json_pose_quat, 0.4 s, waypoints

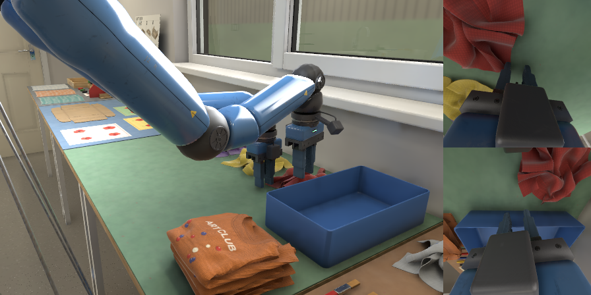R 649 -111 878, 6 1 -100, 98 21 6, 28. L 642 30 797, 0 -5 -100, -100 -9 0, 28. Base. Camera 41 -688 1209, 51 80 -32, 84 -54 0
{"right": {"position": [0.649, -0.111, 0.878], "rotation": [0.021, 0.627, 0.778, 0.020], "gripper": 0.028}, "left": {"position": [0.642, 0.030, 0.797], "rotation": [0.019, 0.737, -0.675, 0.019], "gripper": 0.028}, "base": [0.000, 0.000, 0.000]}

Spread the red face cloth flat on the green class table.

{"right": {"position": [0.652, -0.110, 0.876], "rotation": [0.020, 0.558, 0.830, 0.013]}, "left": {"position": [0.677, 0.031, 0.794], "rotation": [-0.001, 0.737, -0.676, 0.027]}}
